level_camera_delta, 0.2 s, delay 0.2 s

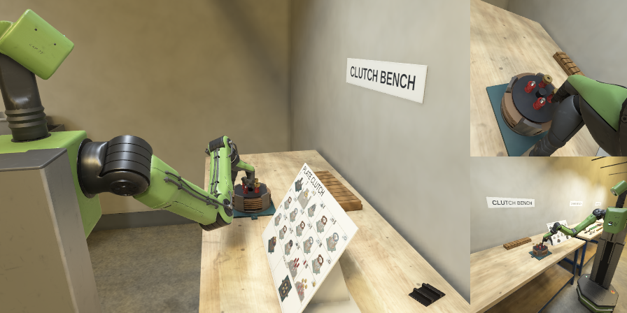R 4 537 1211, 0 100 0, 78 0 62, 67, tips 15 -12 123, 11 96 126, 6 44 74, -10 40 66. Base. Camera 646, -2 32 95, 100 5 0

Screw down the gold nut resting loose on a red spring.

R501491515501498501507i500515495m500500500r500500499 B500500502
